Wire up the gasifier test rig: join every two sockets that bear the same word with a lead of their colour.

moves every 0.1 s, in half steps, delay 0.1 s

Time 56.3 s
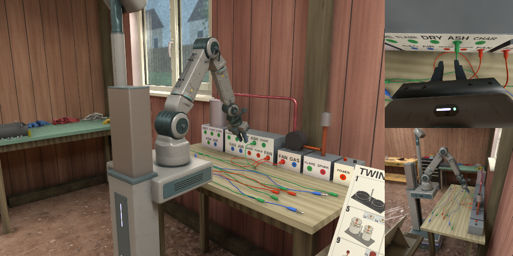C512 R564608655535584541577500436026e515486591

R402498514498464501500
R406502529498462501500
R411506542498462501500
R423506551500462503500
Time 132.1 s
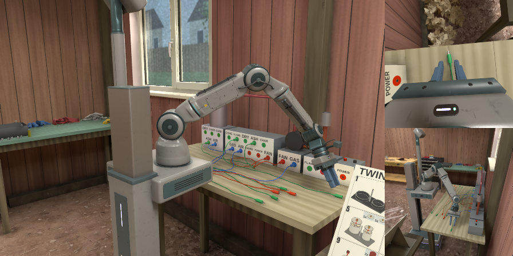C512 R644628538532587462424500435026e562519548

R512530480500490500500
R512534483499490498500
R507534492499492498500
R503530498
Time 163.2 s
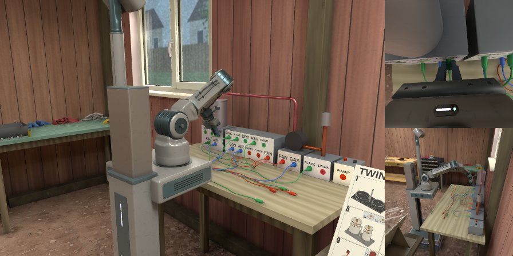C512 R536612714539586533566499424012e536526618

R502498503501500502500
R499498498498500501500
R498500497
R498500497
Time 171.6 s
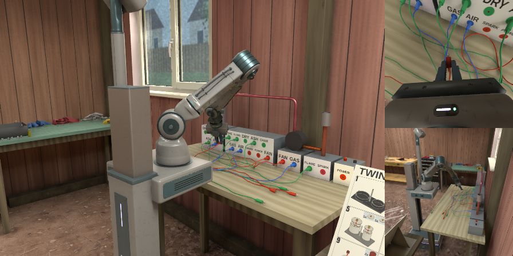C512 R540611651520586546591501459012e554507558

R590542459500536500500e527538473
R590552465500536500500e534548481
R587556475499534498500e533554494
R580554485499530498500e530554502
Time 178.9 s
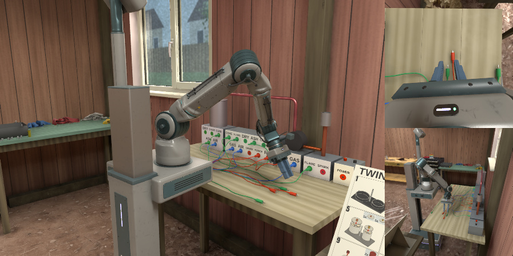C512 R601624545535587464429500430026e547510515

R506524472500510500500
R503516485
hold
hold
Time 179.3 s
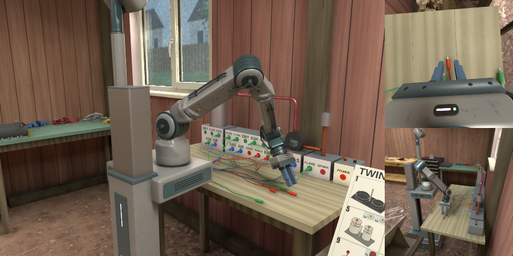C512 R602628541533587463426500433026e548513513

hold
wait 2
R503510500500498500500
R504522502499494498500
R504534502497492500500
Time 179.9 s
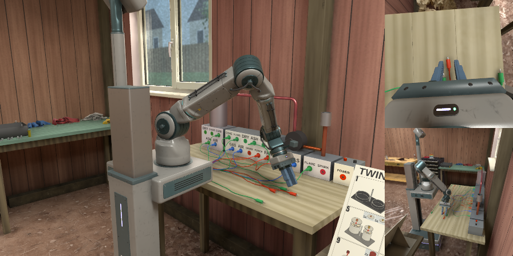C512 R602629541534587463426500432026e549515513

R503538500498494501500e519532495
R501534502500496500500
R499528498
R500518500
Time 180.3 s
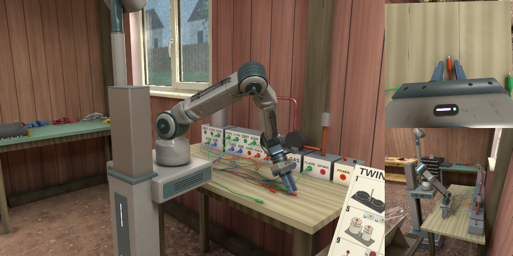C512 R603636541535586464429499429026e553521513

R500512500
hold
R500510500501500502474
hold
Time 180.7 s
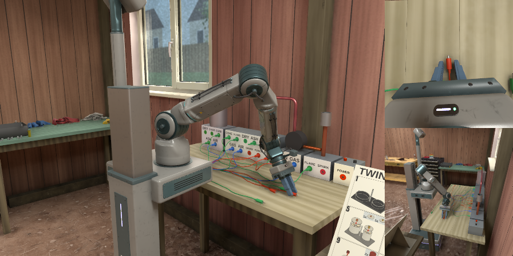C512 R603637541536586464429500429026e553521513

hold
hold
hold
hold
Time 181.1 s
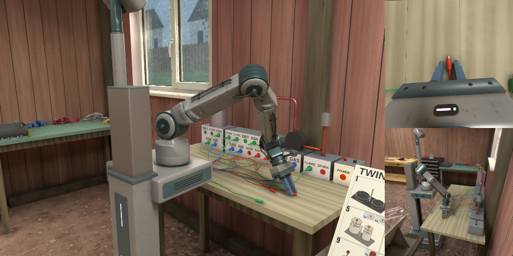C512 R603637542536586464429500429012e553521513

hold
hold
R498508497500502503496e504496512
Re507478541
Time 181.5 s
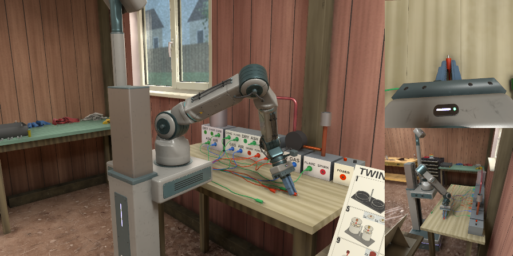C512 R603637542536586465430501429011e553520514

Re506464562
R498508497498500501504e505464570
Re505468570
R499508496e505472570
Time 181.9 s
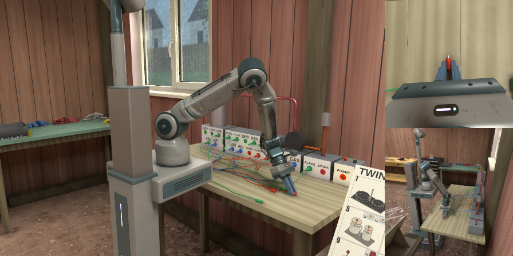C512 R603638542536586464429501429011e554512528

Re503476572
Re502480570
Re501486568
R499504496e500488561
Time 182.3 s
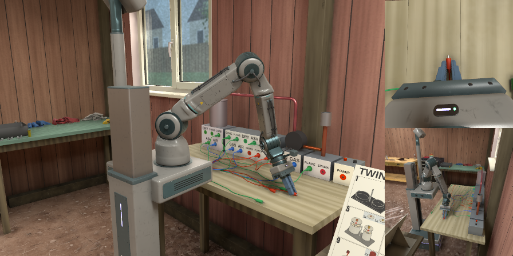C512 R603638542536586465430500429011e553507542

R499498496e496488544
R502486499498498501500e491486525
R507472505500492500500e483478511
R511464507500486500500
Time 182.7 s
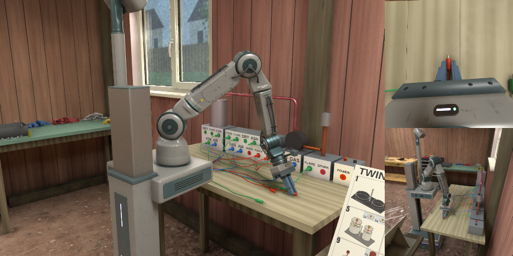C512 R603636542536586465430499428011e551504548

R517462509500478500500
R523462510500470500500
R526466510500464500500
R530472509500464500500
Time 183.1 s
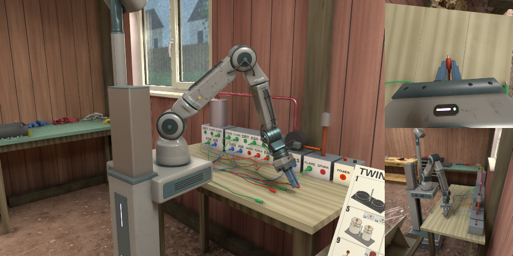C512 R607628544542586472445499417011e546498548

R535476508500464500500
R539478507500462500500
R541482506500462500500
R543486506500462500500
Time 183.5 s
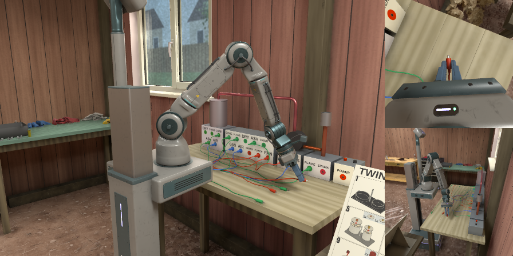C512 R615623546548586484470499405011e544496546

R545492508501462502500
R546496507503464500500
R547500508502464499500
R548504506500464500500
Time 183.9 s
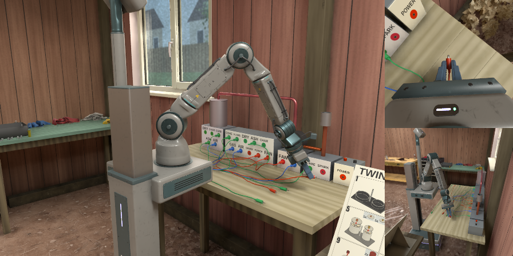C512 R624621547550587498497500400011e546499543

R547508508500462500500
R546510510500462500500
R545512508502462499500
R543512509502464499500e526536485
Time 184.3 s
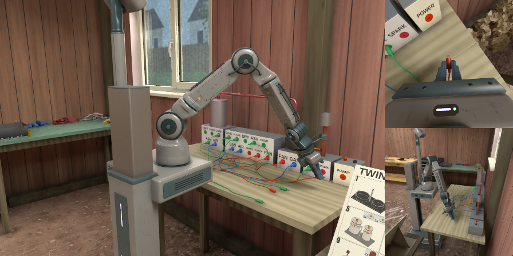C512 R634623549548587512525499403012e552505540

R543514512500464500500
R544514516500462500500
R542516518500464500500
R541516516502468499500
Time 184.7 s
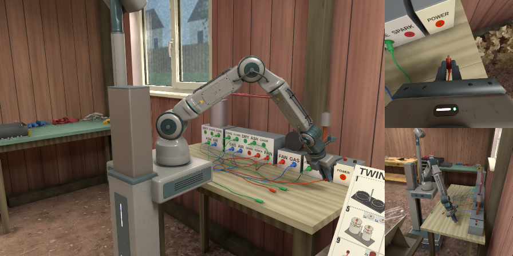C512 R643626552543587525551500414012e558514539

R536516520502474499500
R531514516500482500500
R523510513500490500500
R513504507
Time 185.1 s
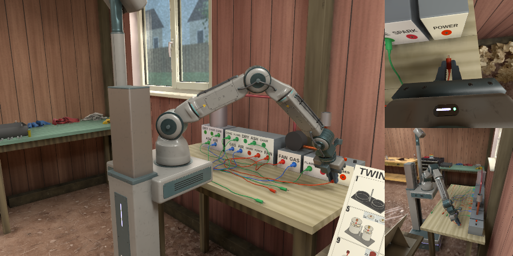C512 R651629555538586533565500424012e562522540

hold
R501500502
hold
R500500500
